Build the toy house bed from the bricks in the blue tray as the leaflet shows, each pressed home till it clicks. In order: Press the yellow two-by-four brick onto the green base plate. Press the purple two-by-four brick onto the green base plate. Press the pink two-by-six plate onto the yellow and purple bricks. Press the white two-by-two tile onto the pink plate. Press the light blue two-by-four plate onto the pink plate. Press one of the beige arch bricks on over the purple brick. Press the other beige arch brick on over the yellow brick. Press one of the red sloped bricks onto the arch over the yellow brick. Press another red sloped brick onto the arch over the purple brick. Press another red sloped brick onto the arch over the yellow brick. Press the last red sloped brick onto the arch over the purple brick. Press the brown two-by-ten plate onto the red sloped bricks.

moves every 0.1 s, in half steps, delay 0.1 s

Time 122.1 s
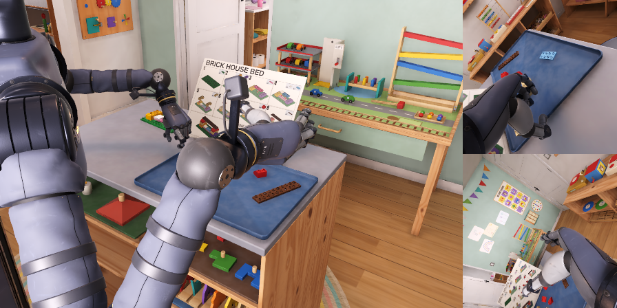C528 R519560406500497600598519501096t515488623i521606624m504606625r487607622l472604602e457622327 L456645533499600500443500582028t516483607i516423608m506456574r490460566l479461560e368597546

L538510383498570499500
L538510386498570499500
L535508396498564499500
L530508411498554499500
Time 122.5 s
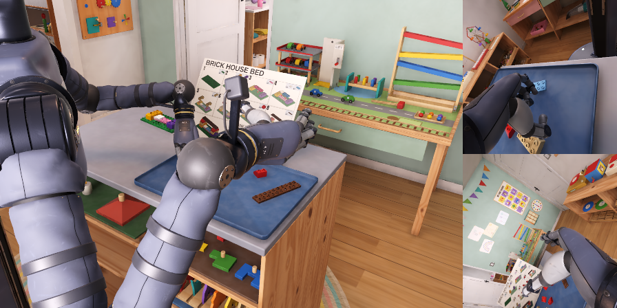C528 R519560406500497600598519501096t515488623i521606624m504606625r487607622l472604602e457622327 L465647508499600500493500600028t516483607i516423608m506456574r490460566l479461560e390609541

L521506434500538500500
L513504456500524500500
L507502480498512499500
L501500496
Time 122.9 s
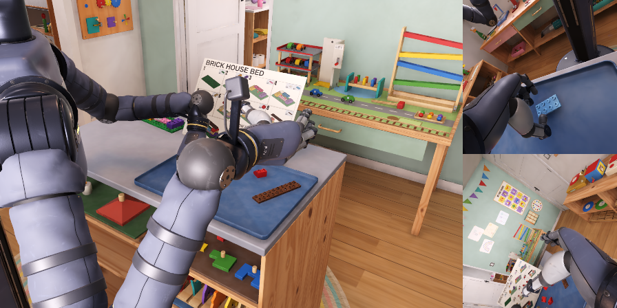C528 R519561406500497600598519501096t515488623i521606624m504606625r487607622l472604602e457622327 L470649492500600500524500597028t516483607i516423608m506456574r490460566l479461560e406613535

hold
hold
L500522500
L500544500
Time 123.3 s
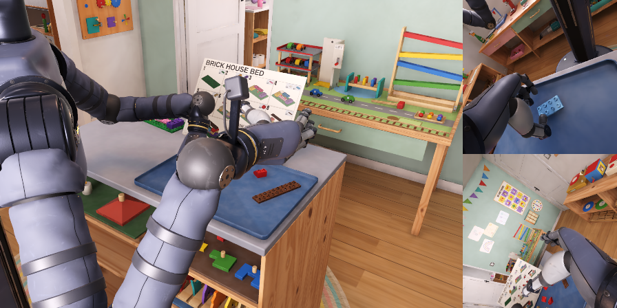C528 R519561406500497600598519501096t515488623i521606624m504606625r487607622l472604602e457622327 L470649492500600500526500597028t516483607i516423608m506456574r490460566l479461560e406613535

L498550499
L500544500
L500526500
hold
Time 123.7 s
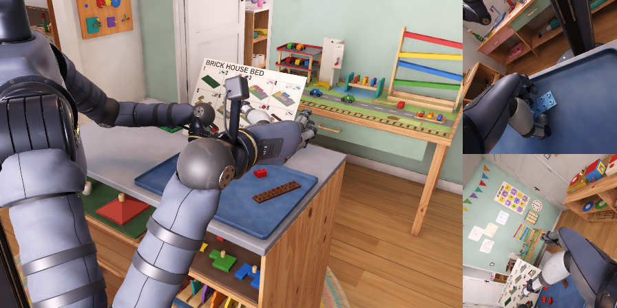C528 R519561406500497600598519501096t515488623i521606624m504606625r487607622l472604602e457622327 L470658492500600500526500597028t516483607i516423608m506456574r490460566l479461560e405615533

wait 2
Lt500496500i500504500
Lt501495500i501505500
L499504502502500501500
Lt501497500i501504501
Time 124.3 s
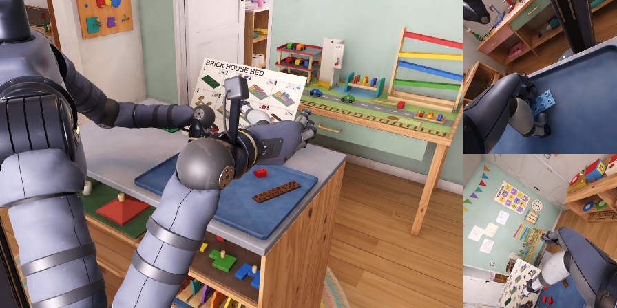C528 R519561406500497600598519501096t515488623i521606624m504606625r487607622l472604602e457622327 L470659492500600500526500597024t516480606i516426607m506456574r490460566l479461560e405616533

Li500504501
Li500504501
Lt500499500i500504501
Lt500496500i500504501
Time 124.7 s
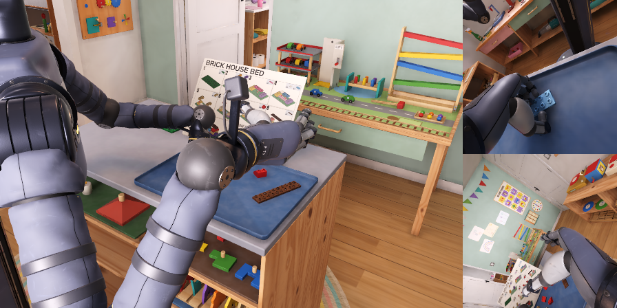C528 R519561406500497600598519501096t515488623i521606624m504606625r487607622l472604602e457622327 L470659492500600500526500597019t517477606i517431607m506456574r490460566l479461560e405616532

Li500504501
Lt500499500i500501500
Lt500495498i501505498m500500497r500500498l500499498
Lt501490496i502509495r500500497l501500497
Lt501489496i502511495m500500497l501499497
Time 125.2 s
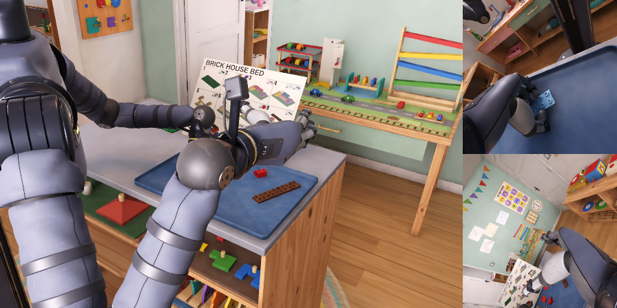C528 R519561406500497600598519501096t515488623i521606624m504606625r487607622l472604602e457622327 L470659492500600500526500597016t517476606i517433607m506456573r490460565l478461559e405616532

L500494500t501488496i502512495m500500497r500500497l501499497
L500486500m500500497r500500497
L502480501m500500497r500500497l500500498
L499478502m500500497r500500497l500500498
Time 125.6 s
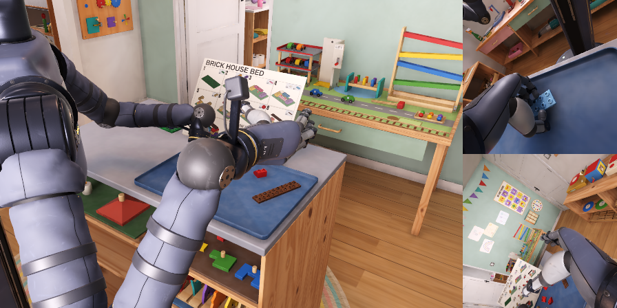C528 R519561406500497600598519501096t515488623i521606624m504606625r487607622l472604602e457622327 L470657492500600500526500597015t517475607i517433607m506456569r490460561l479460555e405615533

L499478502
L500482500m500500497r500499497l500499498
L500490500
L500496500m500500497l500499498
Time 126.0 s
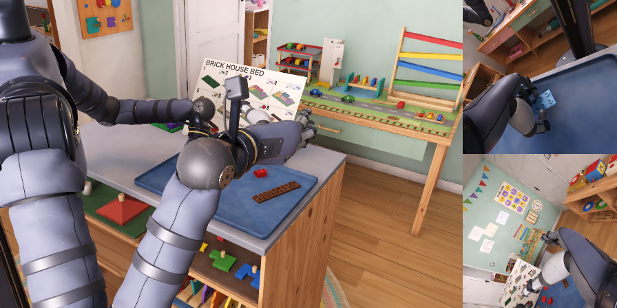C528 R519560406500497600598519501096t515488623i521606624m504606625r487607622l472604602e457622327 L470653492500600500526500597015t517475607i517433607m506456566r491459558l479459553e406614534

Lm500499498r499499499
hold
L499500502500498500500
L494498513500490500500r500499499
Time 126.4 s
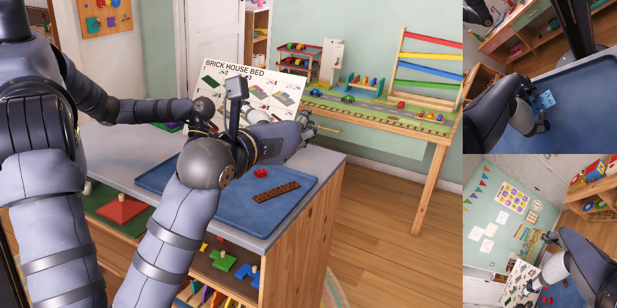C528 R519561406500497600598519501096t515488623i521606624m504606625r487607622l472604602e457622327 L470653492500600500525500597016t517475607i517433607m506455563r490458557l478459551e405614534

L487496528500480500500
L475494552500466500500
L464490574499452502500
L457488592500440503500
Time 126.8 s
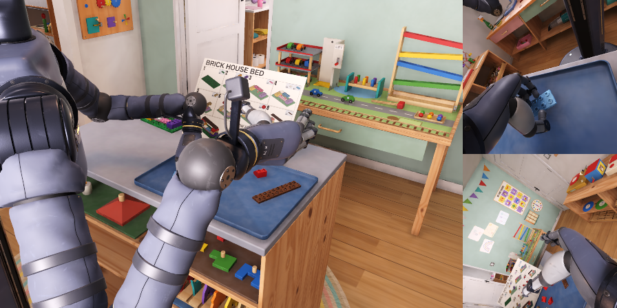C528 R519561406500497600598519501096t515488623i521606624m504606625r487607622l472604602e457622327 L466652501499600500506500600016t517475607i517433607m506455563r490458556l478459551e398612537

L455490601500432503500
L455490603500430503500
L455490606502430501500
L458490606500430500500
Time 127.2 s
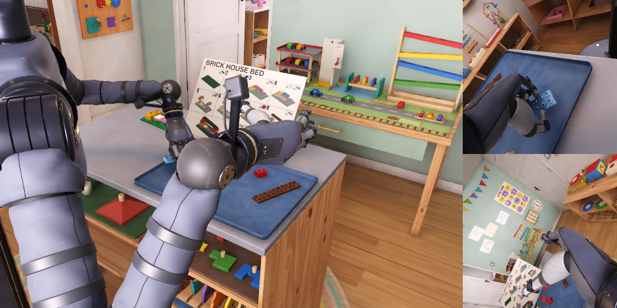C528 R519560406499497600598519501096t515488623i521606624m504606625r487607622l472604602e457622327 L456649523497600499456500590016t517475607i517433607m506455563r490458556l478459551e375603544

L458492606499430502500
L460492607500430503500e432430506
L464494608500430503500
L467496608499432502500
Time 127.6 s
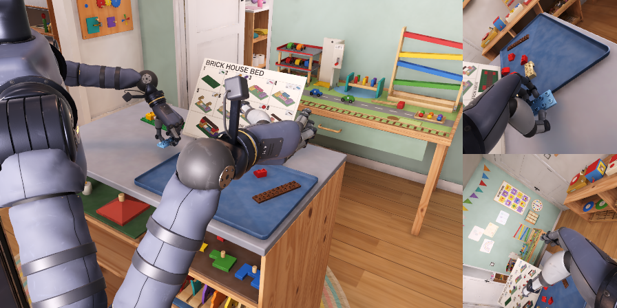C528 R519561406499497600598519501096t515488623i521606624m504606625r487607622l472604602e457622327 L447647546497600497416499554016t517475607i517433607m506455563r490458556l478459551e356587547

L470498608499432502500
L473502610500430503500
L474504612500430503500
L480506614499430502500
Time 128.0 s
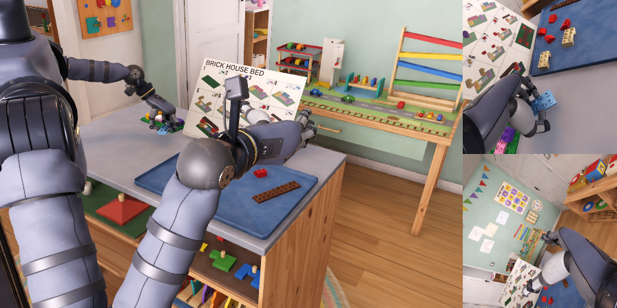C528 R519560406500497600598519501096t515488623i521606624m504606625r487607622l472604602e457622327 L441647570498600494400499504016t517475607i517433607m506455563r490458556l478459551e348581545

L485510615499430502500
L487510615500430500500e521476518
L489510613500430500500e529476522
L488512605500436500500e533496517
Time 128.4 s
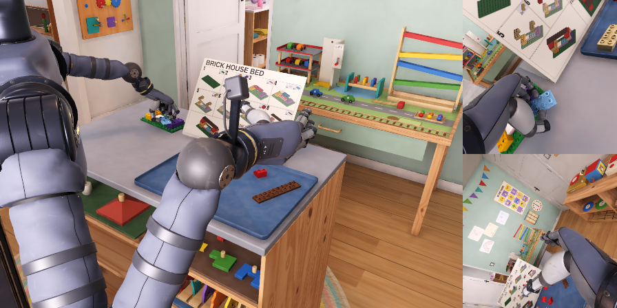C528 R519560406500497600598519501096t515488623i521606624m504606625r487607622l472604602e457622327 L438648596502600492412498453016t517475607i517433607m506455563r490458556l478459551e350578547

L490514590502444501500e533526507
L494524557500464503500e527538499
L497534526500482503500
L499526507502492501500
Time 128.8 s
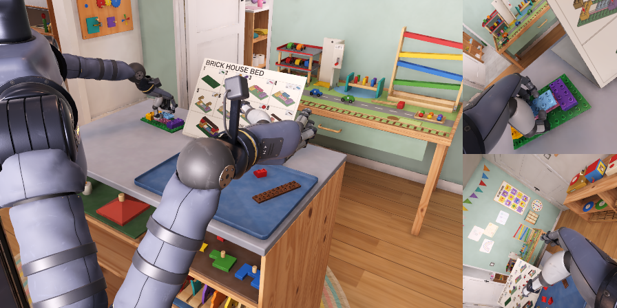C528 R519561406500497600598519501096t515488623i521606624m504606625r487607622l472604602e457622327 L436652612504600492433497426016t517475607i517433607m506455563r490458556l478459551e357582549

hold
hold
hold
L500502500
hold
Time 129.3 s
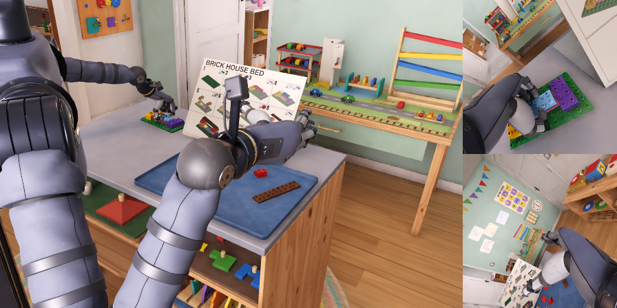C528 R519560406500497600598519501096t515488623i521606624m504606625r487607622l472604602e458622327 L436654612504600493435498424016t517475607i517433607m506455563r490458556l478459551e358585549

L503500500502502501500
L507500498502502504500
L508500496502502504500
L504500498
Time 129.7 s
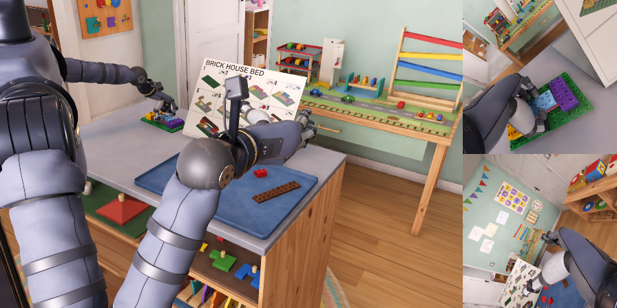C528 R519560406500497600598519501096t515488623i521606624m504606625r487607622l472604602e458622327 L437655612503600494434497425016t517475607i517433607m506455563r490458556l478459551e359585549

L498504499
L498508499
L500508500
L500508500
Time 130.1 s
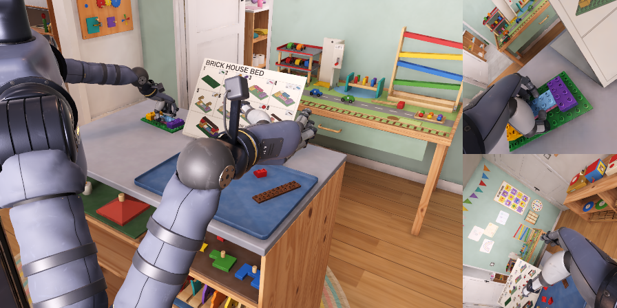C528 R519560406500497600598519501096t515488623i521606624m504606625r487607622l472604602e458622327 L437655612502600494434497425016t517475607i517433607m506455563r490458556l478459551e359586549

L500506500
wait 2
L500504500t500491496i501509497r500499500
L500502500t500497499i500503499r500499500
L500500500t500501500i500499500r500501500
L500496500t500502500i500498500r500501500
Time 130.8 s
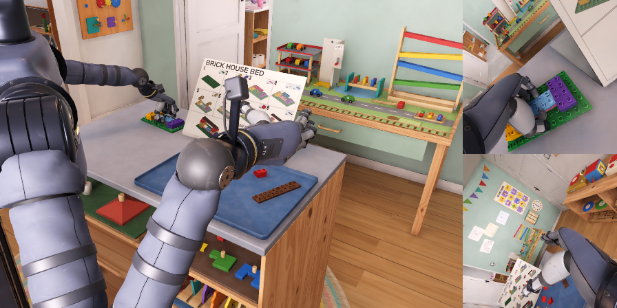C528 R519561406500497600598519501096t515488623i521606624m504606625r487607622l472604602e457622327 L437656612502600495434497425016t517475607i517433607m506455563r490457556l478459551e360587549

L500492500t500504500i500496500
L500488500t500504500i500496500
L500490500t499503500m500501504r500501502l500501502
Lt499501500i499498500m500500506r500501506l500502505
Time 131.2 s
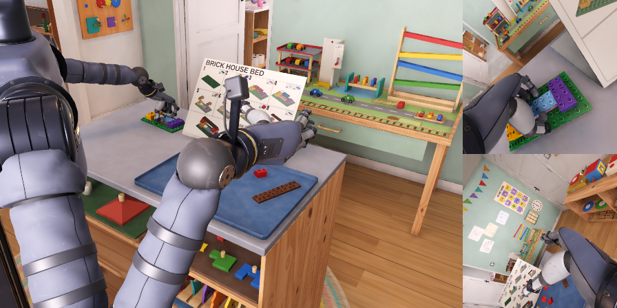C528 R519561406500497600598519501096t515488623i521606624m504606625r487607622l472604602e458622327 L437654612502600495434497425022t517479607i517429607m506455563r490458556l478459551e359585549

Lm500500506
Lm500500506
L500498500t500495499i500504500m500501506r500500505l501500504
L498492499t501487499i501512500
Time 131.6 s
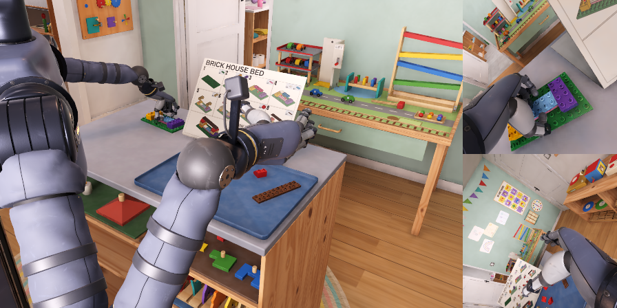C528 R519561406500497600598519501096t515488623i521606624m504606625r487607622l472604602e458622327 L437654612502600495434497425023t516480607i517427607m506456570r490459562l478461556e359585549

L498486499t501491500i501504500
L500486500t500498499i500501499m500500499r500500499l501500500
L500490500t500504500i500503500m499500500r500501500l500500501
Lt500497500
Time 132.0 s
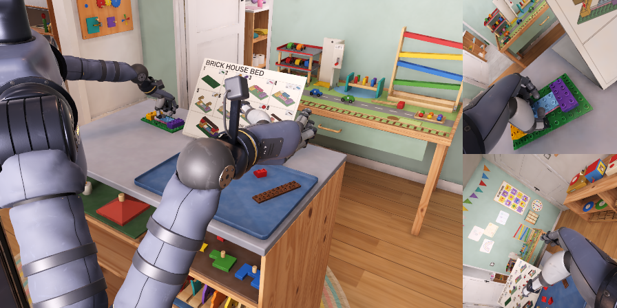C528 R519560406500497600598519501096t515488623i521606624m504606625r487607622l472604602e458622327 L437652612502600495434497425010t517470606i517434607m506457574r490459566l479461559e358583549

L501500498t500498501m500500501r500500501
L501504498t500497500i500503500
L500506500t500497500
L500508500t500500499i500502499m500499500l500500499
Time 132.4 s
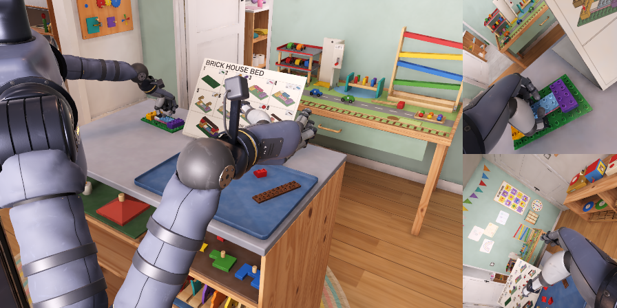C528 R519561406500497600598519501096t515488623i521606624m504606625r487607622l472604602e458622327 L437652612502600495434497425007t517470607i518438608m506457574r490460566l479461560e358583549

L500508500t500499500i500501500
L500510500t500500499i500502499
L500514500t501497499i501504499m500500497r500500497l500500498
L500520500t501500500i500501500m500501500r499500500l500500501
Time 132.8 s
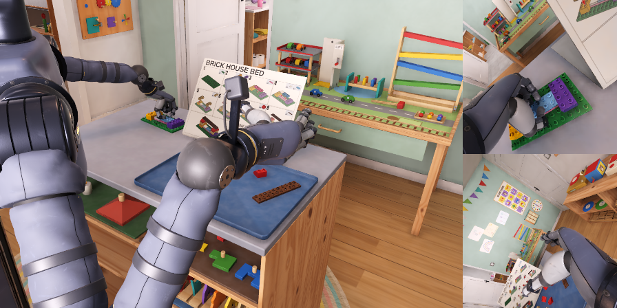C528 R519560406500497600598519501096t515488623i521606624m504606625r487607622l472604602e458622327 L437654612502600495434498425005t517468606i518440607m506456574r490460566l479461559e359585549

L498528499t500499501i499498502m500500501r500500501l500500501
L498536496m500500502
L497542497i499496503
L497542497i499496504
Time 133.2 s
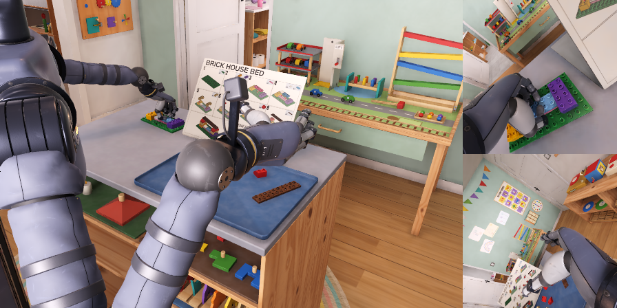C528 R519560405500497600598519501096t515488623i521606624m504606625r487607622l472604602e457622327 L438655612504600496434499425002t518466604i519442605m506457574r490460566l478461560e360587548

L497538497t500502503i499496504
L497526497t499502504
R504500508 L498516496i499495505
L497508497t499503504i498494505
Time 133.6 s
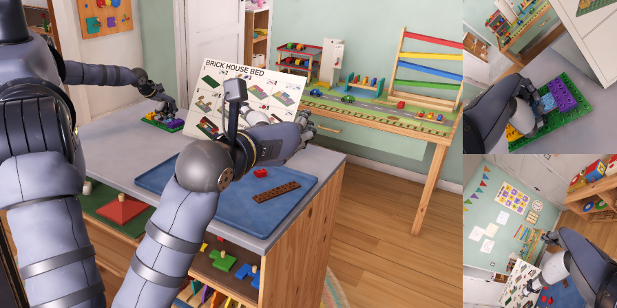C528 R519561405500497600598519501096t515488623i521606624m504606625r487607622l472604602e457622327 L438655612504600496434499425001t518465604i519442605m506457574r490460566l478461560e360587548

L497500497i498493506
L497490497t499504503
L498486499
L500490500t500500499i500499500
